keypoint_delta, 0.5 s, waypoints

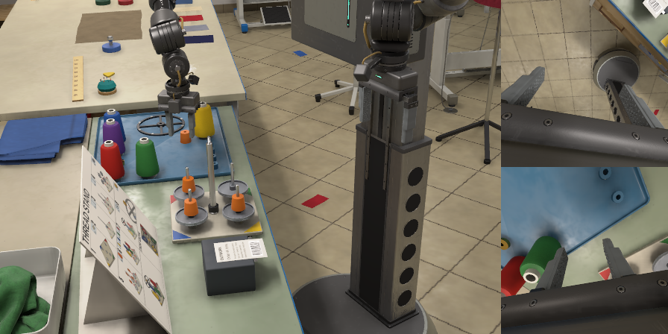R -227 846 1824, 0 100 -1, 97 0 -25, 52. L 244 571 1235, 0 100 0, -53 0 85, 110. Base. Camera 984, -2 47 88, 100 3 0

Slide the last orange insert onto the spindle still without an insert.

R485558699520501535479501466 L500501500 B500500500
